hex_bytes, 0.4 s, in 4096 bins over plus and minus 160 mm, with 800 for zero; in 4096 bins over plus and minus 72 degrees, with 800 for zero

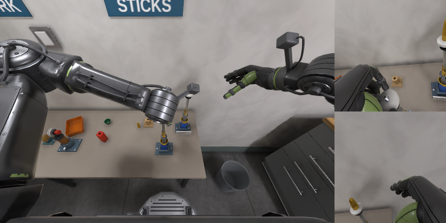R 220 269 360, -63 74 23, 34 0 94, 96, tips 15 -12 123, 21 106 124, 4 106 125, -13 107 122, -28 104 102. L -15 379 299, 19 98 10, 50 -1 -87, 21, tips 17 -21 106, 17 -71 108, 6 -44 68, -10 -41 60, -22 -41 55. Base. Head 0 49. Camera 673, 0 75 66, 100 0 0

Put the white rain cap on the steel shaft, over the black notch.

8008008008008008000008008008008008008008008008008008008008008008007FB7FD80F800800800CE9800800800800800800800800800800800800800800800800800800800800
